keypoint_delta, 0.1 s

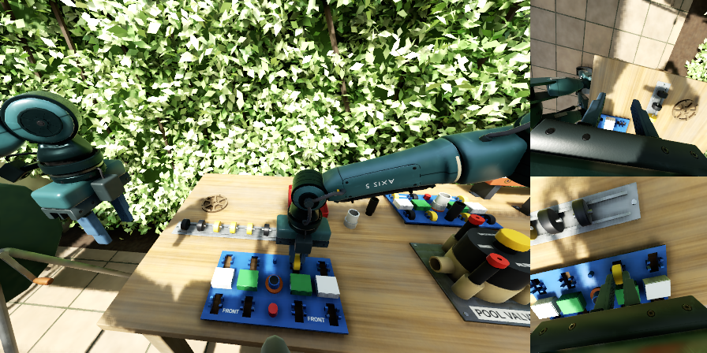R 80 404 266, 0 100 0, 100 0 -8, 15. L -295 268 242, 0 100 -1, 8 1 100, 45. Base. Camera 460, 0 53 85, 100 0 0

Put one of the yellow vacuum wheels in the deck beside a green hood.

R500509500515500498485500500 L500500500 B500500500
